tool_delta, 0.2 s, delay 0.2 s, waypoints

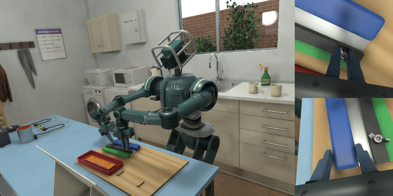R -259 557 1188, 52 77 -36, -58 0 -82, 45. L -185 548 1060, 0 100 0, 92 0 -40, 13. Base. Camera 599, -3 25 97, 99 11 0

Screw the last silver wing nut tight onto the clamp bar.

R500501500500500500486 L500500501500500497487 B500500500
